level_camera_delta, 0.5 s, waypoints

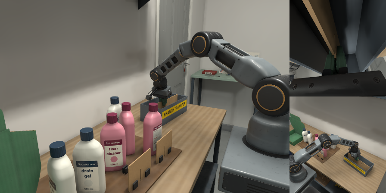R 111 367 1123, 20 94 28, -80 -1 60, 2. Base. Camera 456, 0 28 96, 100 0 0

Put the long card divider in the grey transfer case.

R500509500500500500518 B500500500
